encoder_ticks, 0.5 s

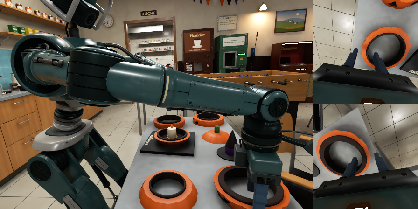R joints 85 43 -101 59 -85 76 -152, 576 -362 54, 1 1 -100, -20 -98 -1, 50. L joints 99 70 -114 119 -95 75 -131, 377 312 78, 0 0 -100, 0 -100 0, 46. Torso joints 360. Base. Camera 410 -699 350, -10 97 -24, 99 9 -6
3018,2536,901,2722,1077,2909,316,50,3171,2850,752,3404,962,2901,556,46,360,0,0,2048

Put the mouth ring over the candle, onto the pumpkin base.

2977,2519,900,2687,1073,2871,300,50,3171,2850,752,3404,962,2901,556,46,360,0,0,2048
